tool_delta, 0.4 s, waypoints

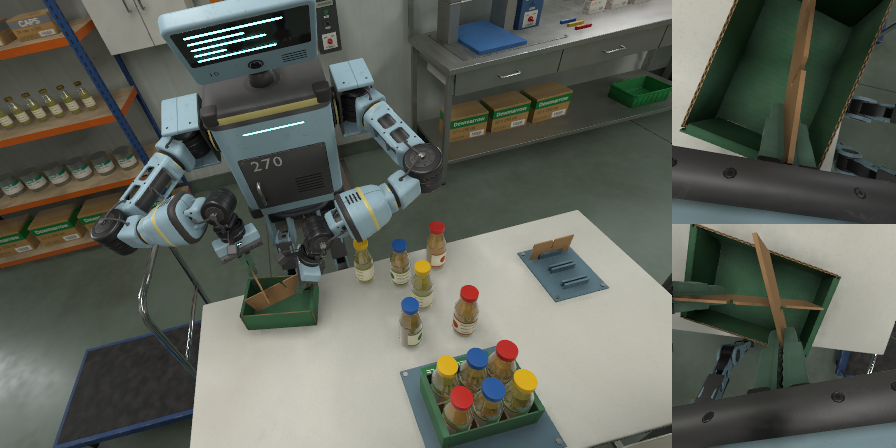R -336 711 615, 9 99 -14, -86 1 -51, 2. L -227 805 613, -43 90 -10, -20 1 98, 3. Base. Camera 878, -10 68 73, 99 15 0

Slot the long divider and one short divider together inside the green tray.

R508499461500500500498 L498499500499499500510 B500500500
